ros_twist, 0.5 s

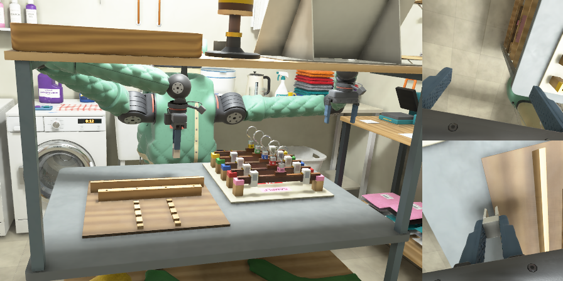R 560 -115 129, 1 -1 -100, 100 1 1, 20. L 516 565 208, 0 0 -100, 0 -100 0, 110. Base. Camera 1830 -344 500, -93 26 -26, 26 97 5

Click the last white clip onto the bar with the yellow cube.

right_twist: {linear: {x: -0.086, y: 0.223, z: 0.017}, angular: {x: 0.00, y: 0.00, z: 0.00}}
right_gripper: {position: 0.000}
left_twist: {linear: {x: 0.000, y: 0.000, z: 0.000}, angular: {x: 0.00, y: 0.00, z: 0.00}}
left_gripper: {position: 0.110}
cmd_vel: {linear: {x: 0.000, y: 0.000}, angular: {z: 0.000}}
